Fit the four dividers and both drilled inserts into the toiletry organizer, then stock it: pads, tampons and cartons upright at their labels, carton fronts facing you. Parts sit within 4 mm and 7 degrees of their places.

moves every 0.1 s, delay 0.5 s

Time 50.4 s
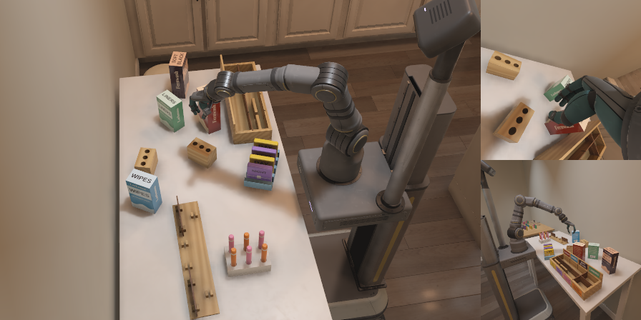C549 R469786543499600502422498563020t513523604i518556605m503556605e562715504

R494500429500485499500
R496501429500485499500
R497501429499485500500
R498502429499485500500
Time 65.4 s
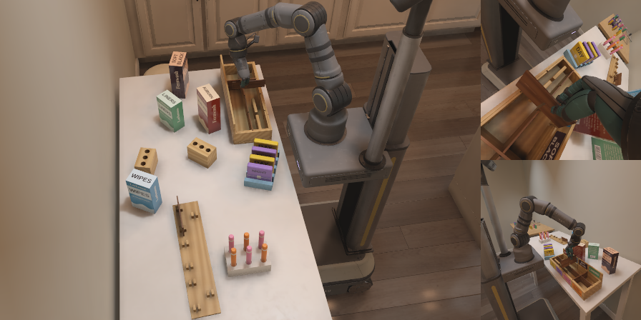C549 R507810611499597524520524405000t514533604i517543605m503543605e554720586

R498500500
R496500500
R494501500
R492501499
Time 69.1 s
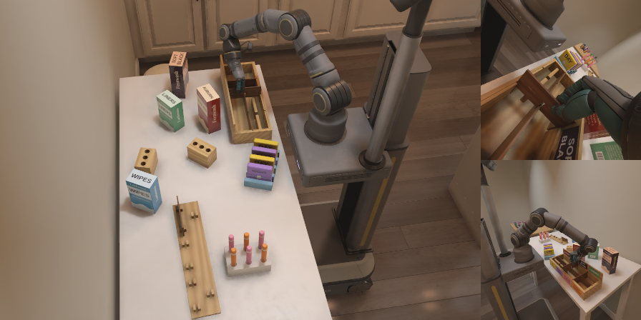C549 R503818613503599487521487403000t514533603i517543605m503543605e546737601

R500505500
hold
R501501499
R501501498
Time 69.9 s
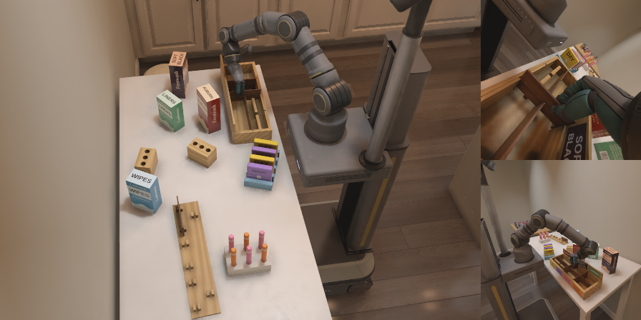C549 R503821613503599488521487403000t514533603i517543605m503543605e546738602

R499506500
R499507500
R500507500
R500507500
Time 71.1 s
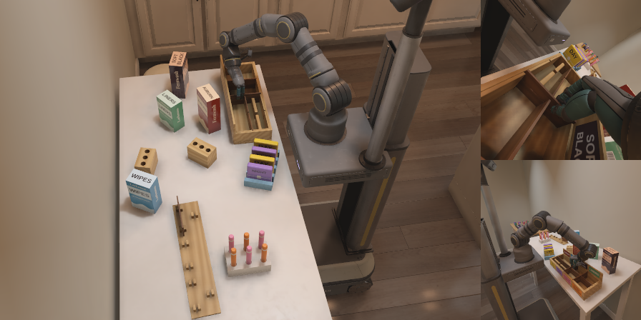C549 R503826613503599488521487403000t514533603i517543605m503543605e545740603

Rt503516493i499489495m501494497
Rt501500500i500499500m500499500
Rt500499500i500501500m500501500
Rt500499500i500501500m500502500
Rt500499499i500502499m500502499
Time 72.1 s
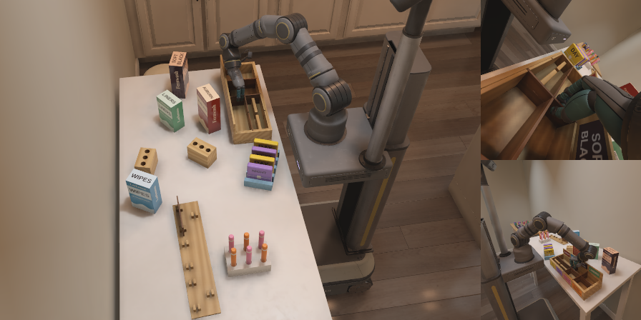C549 R503827613503599488521487403003t514530604i517546605m503545605e544741604

hold
Rt500501500
hold
hold
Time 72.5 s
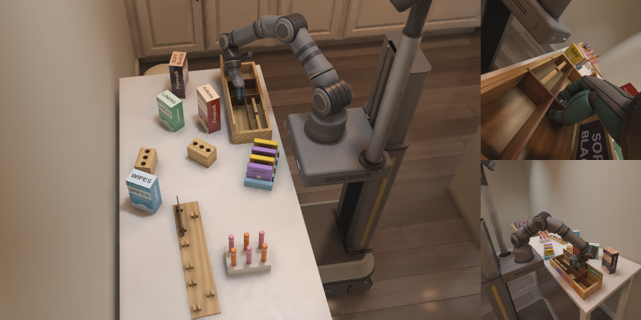C549 R503827613503599488521487403020t513522604i517555605m503555605e544741604

R499487500
R499474499i501500500
R498458499
R497449496500501500500
R492443491500504500500
R486440484500507500500
R478444475501510500500
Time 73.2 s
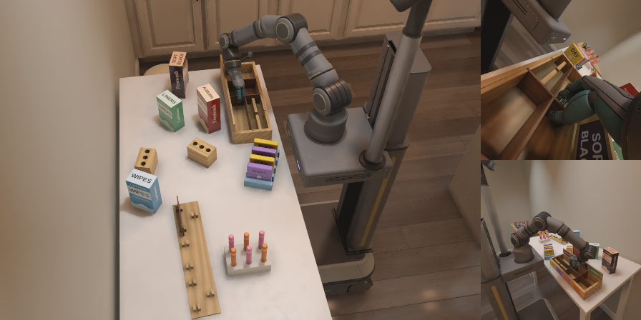C549 R503826613503599488521487403020t513523605i517556605m504555605e545740603

R470450466501513500500
R464459458501516500500
R460467454501519500500
R458476450501520500500
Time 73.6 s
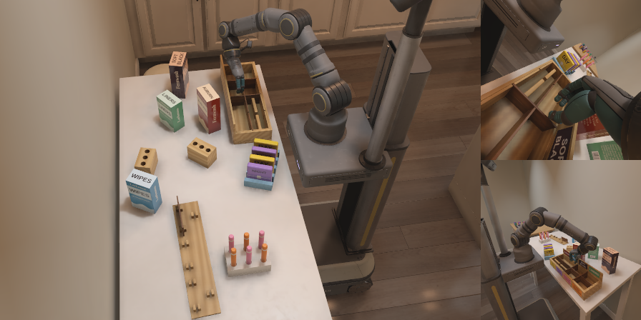C549 R501809612503599488518488402020t513523605i518556605m504555605e548732598

R457482447501521501500
R458487445501522501500
R460490443501522501500
R462494442501522500500
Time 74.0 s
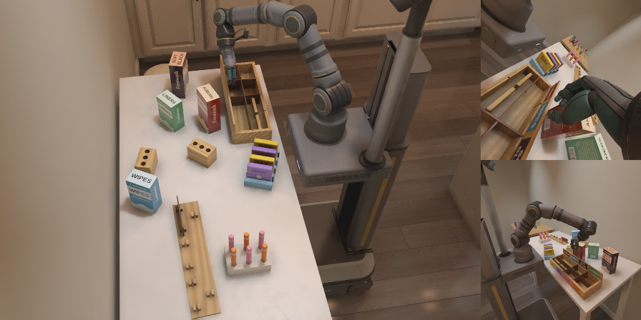C549 R492793601501599489504489401020t513523605i518556605m504555605e550725590

R464496440501522500500
R466498439501523500500
R469498437502523500500
R472499435501523500500
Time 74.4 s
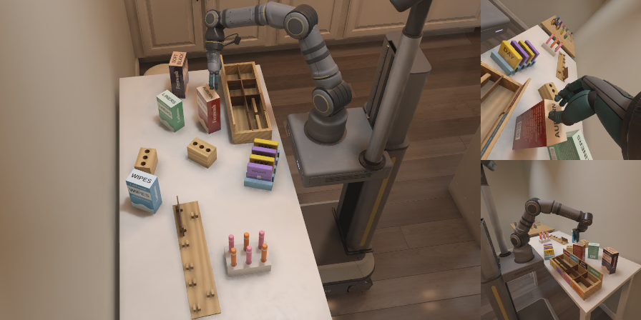C549 R478788584499600491480491402020t513523605i518556605m504555605e549721583

R475500434502523500500
R479501433501523500500
R482501433501523500500
R485502432501523500500
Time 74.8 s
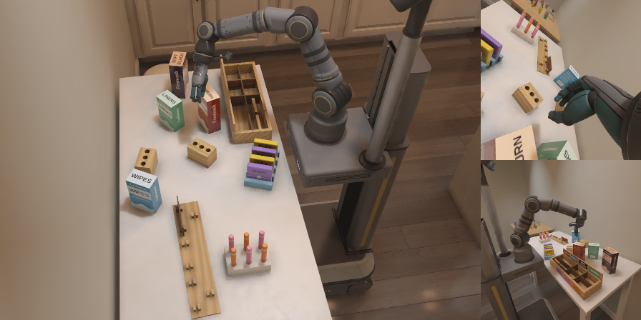C549 R467786564498600493457493410020t513523605i518556605m504555605e549718575

R488503431501522500500
R490505430501522500500
R493507430500522499500
R495511431500522499500
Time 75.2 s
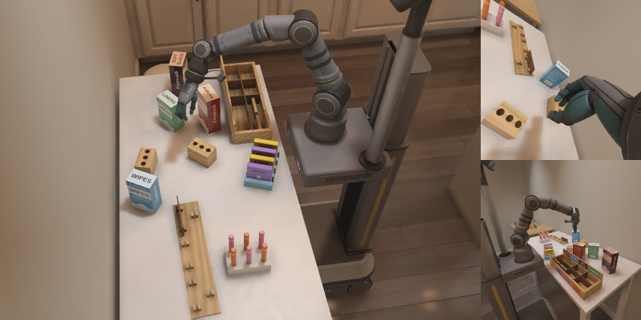C549 R459786543497600496435495424020t513523605i518556605m504555605e549717567

R497516432500521499500
R499524434500520499500
R500531438500518499500
R501539447500516500500
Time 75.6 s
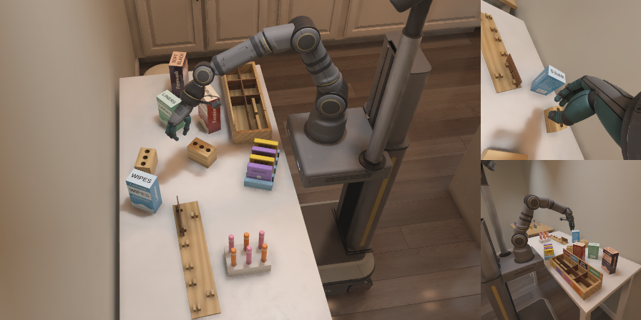C549 R455788520497600498418497443020t513523605i518556605m504555605e547717556

R501544457500513500500
R501545471500509500500
R500542482500506500500
R500534492
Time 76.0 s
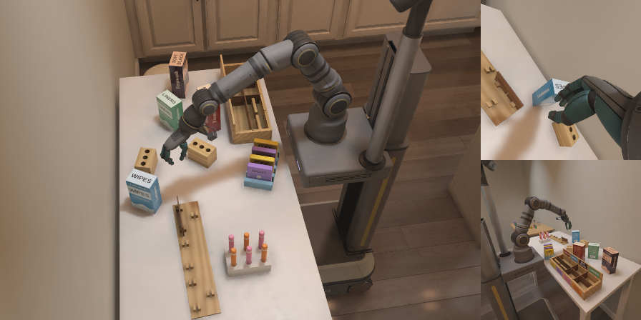C549 R454794499499600500407499464020t513523605i518556605m504555605e544722541

R500526497
R500515499
R500507501
R500502501
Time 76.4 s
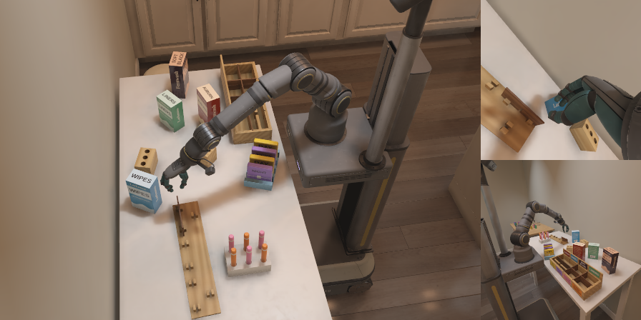C549 R454808485500600500403500477020t513523605i518556605m504555605e542730528

hold
hold
hold
hold
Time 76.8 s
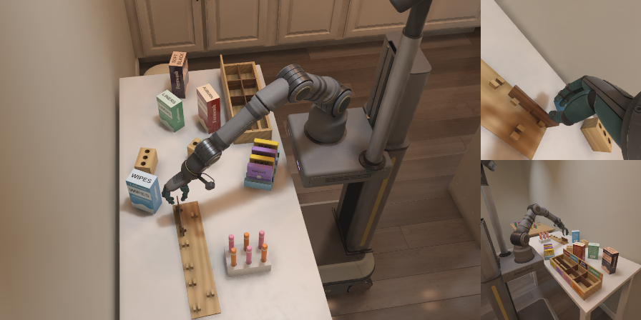C549 R454816483499600500402500479020t513523605i518556605m504555605e540733525

hold
R500499502
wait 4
R501509501
R501518501
R501524501
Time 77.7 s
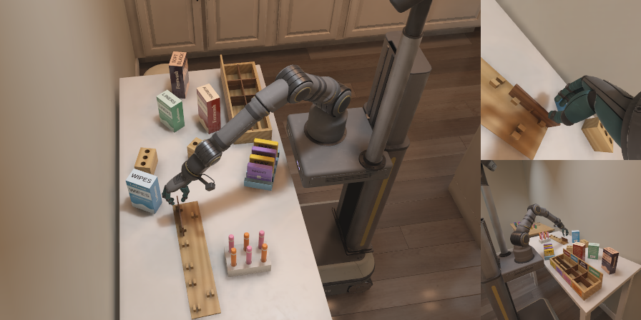C549 R454816483499600500402499479020t513523605i518556605m504555605e540733525

R500523501
R500520501
R500516501499499500500
R500512501
R500507501
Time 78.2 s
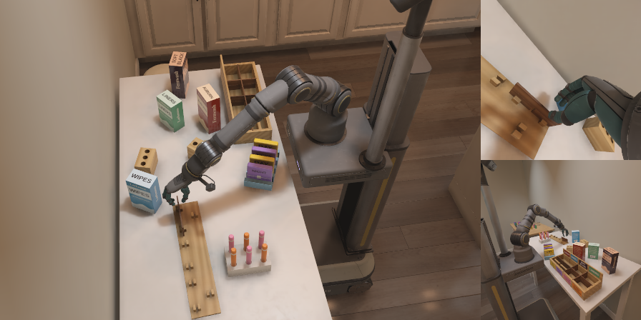C549 R454819483499600500402500479020t513523605i518556605m504555605e540734524

R500504501
hold
hold
hold
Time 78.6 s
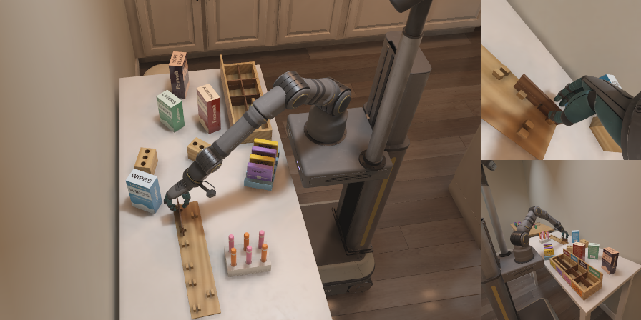C549 R454826484499600500402499479020t513523605i518556605m504555605e538737522

Rt500503500i500497500m500498500
Rt500505500i500494500m500496500
Rt500505500m500496500
Rt500505500i500494500m500495500
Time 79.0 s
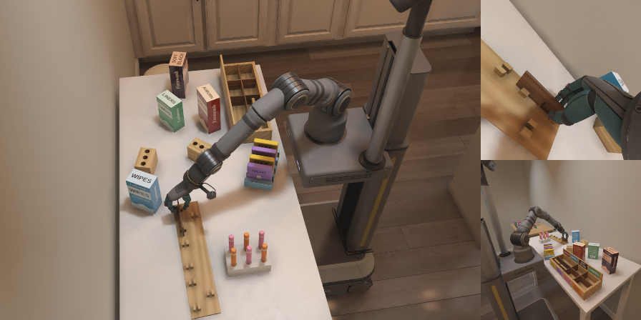C549 R454828484499600500402499478020t513523605i518556605m504555605e538738522

Rt500505500i500494500m500495500
Rt500505500i500494500m500495500
Rt500505500i500494500m500495500
Rt500505500m500495500
Rt500500499i499498499m500495500
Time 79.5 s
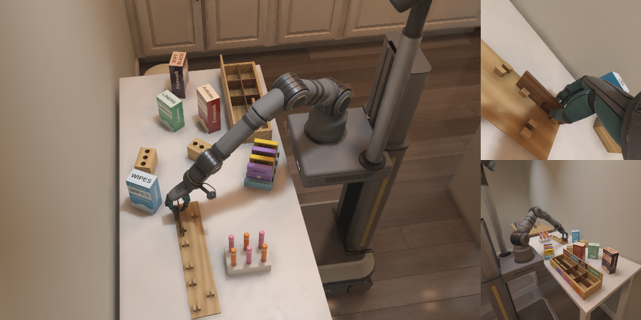C549 R454828484499600500402499478010t513528605i518550606m504551605e538738522

Rt501513495i498490496m500497498
Rt503526487i498482491m500494495
Rt505535480i498477488m500491494
Rt505533481i498477487
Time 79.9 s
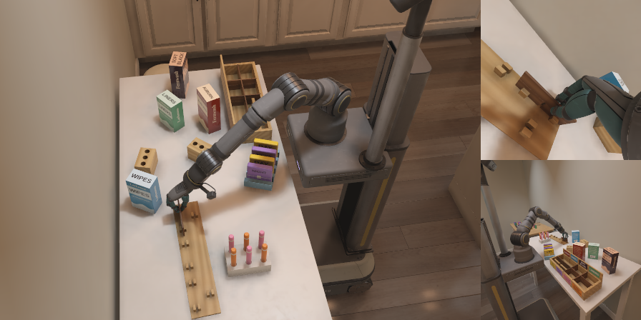C549 R454828484499600500402499478001t513532605i518545606m504546606e538738522

hold
hold
R500497501m503491495
R500493501
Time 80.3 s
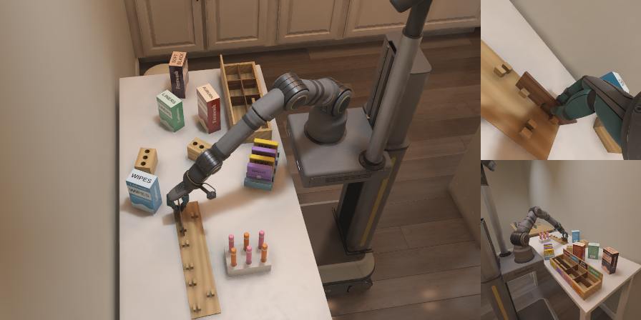C549 R454828484499600500402499478000t513533604i517544606m503545604e538738522

R500488501
R500484501
R500482501
R500482501
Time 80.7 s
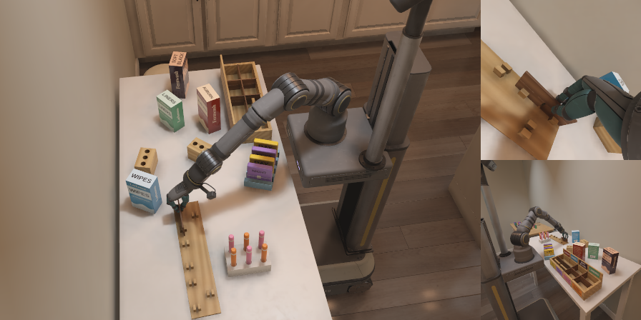C549 R454828484499600500402499478000t513534604i518544606m502544604e538738522

R500487501
hold
hold
hold
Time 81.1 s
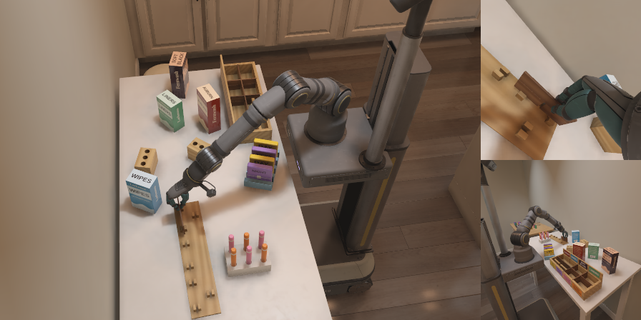C549 R454823484499600500402499478000t513534604i518543606m504545605e539735523

hold
hold
hold
hold
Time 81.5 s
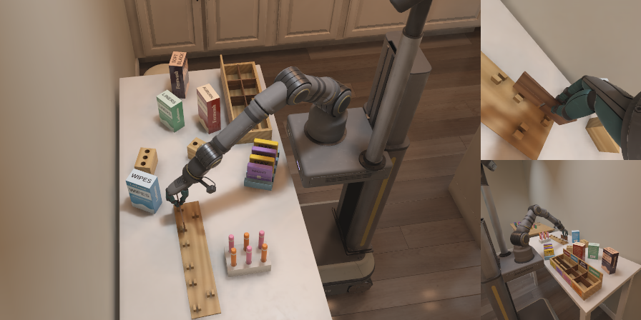C549 R455820484499600500402499478000t513534604i518543606m504545605e540734524

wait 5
R500485501
R500470502
R501450504500499500500
R504441508500498499500
R507440513500495499500
R510446520501493498500
R515457530501488498500
R520468540502485497500
